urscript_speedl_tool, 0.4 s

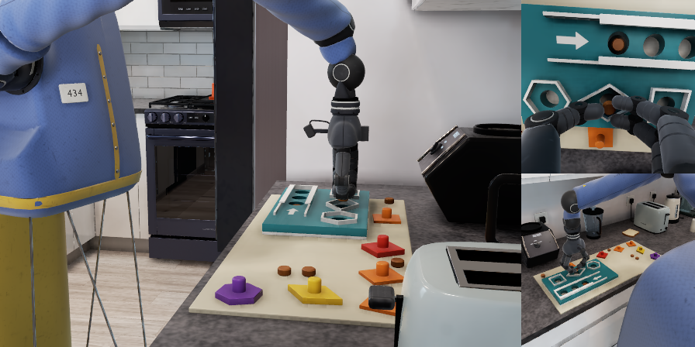R 177 319 1359, 0 100 0, 18 0 98, 10, tips 0 -17 158, 15 15 160, -15 15 161. Camera 370, 0 19 98, 100 0 0

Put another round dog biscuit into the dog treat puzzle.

speedl(in_tool([0.003, 0.001, 0.015, 0.00, 0.00, 0.00]), a=5)
rq_move(255)
set_thumb([0.000, 0.000, 0.000])
set_index([0.000, 0.000, 0.000])
set_middle([0.000, 0.000, 0.000])
